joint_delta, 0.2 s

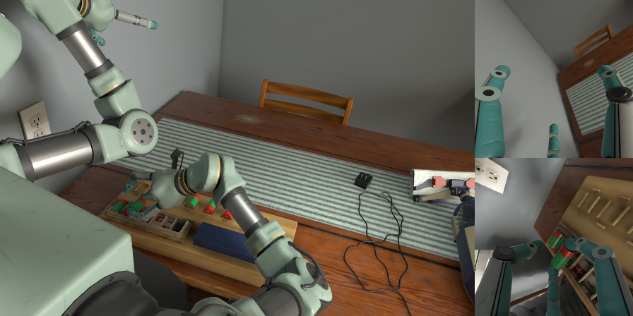R joints 55 10 -62 96 -118 74 -53, 427 178 105, -15 80 -58, 11 -57 -82, 44, tips 0 -28 147, 27 14 147, -27 15 147. L joints 77 -11 25 120 35 -149 111, 586 334 473, 93 20 -31, 18 -98 -10, 142, tips 0 82 147, 71 -41 147, -71 -41 147. Torso joints 294. Camera -61 -308 675, 76 36 -55, 48 -87 9

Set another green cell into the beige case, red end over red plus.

R489503496502494487492485t500500500i487497496m513497496
